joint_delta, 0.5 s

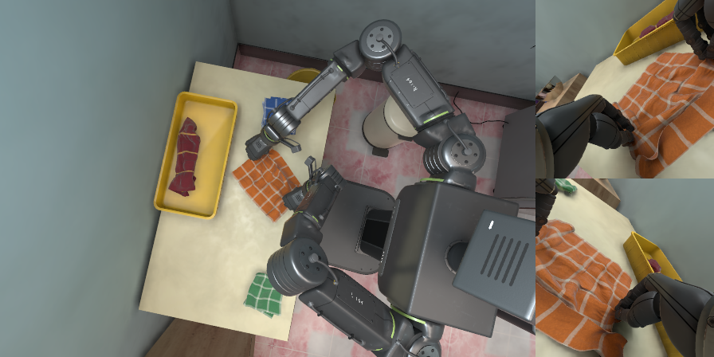R joints 85 52 -108 105 73 -32 12, 513 -144 28, 0 1 -100, 65 76 1, 0, tips 13 35 104, 18 42 105, 6 42 105, -10 38 102, -23 40 92. L joints 107 -16 -128 106 85 -81 166, 375 -39 28, 0 0 -100, -68 -73 -1, 0, tips 11 -35 104, 18 -44 106, 2 -42 105, -11 -38 102, -23 -40 92. Torso joints 660. Base. Camera 443 -5 995, 2 -7 -100, -96 -27 0

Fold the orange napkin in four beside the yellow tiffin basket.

R516509513517496479525500t504529484i498483492m499492496r500500500l500500500 L529513517518506494475500t505470484i498517492m502509496r500500500l500499500 B500500500
